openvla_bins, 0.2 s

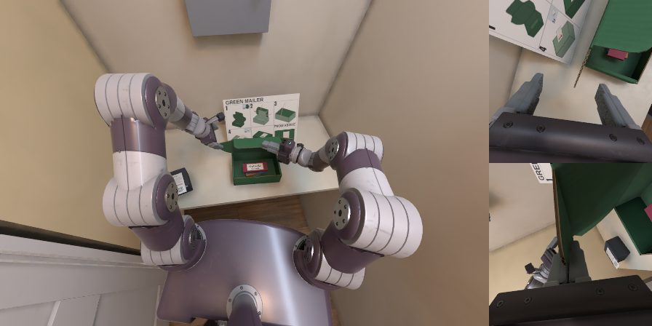R 92 -80 750, -85 -34 41, 4 73 68, 6. L -125 -115 770, 28 11 95, 28 94 -19, 82. Base. Camera 1689, 0 -54 -84

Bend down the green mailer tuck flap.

128 128 127 129 128 128 95 128 128 128 128 128 128 223 128 128 128
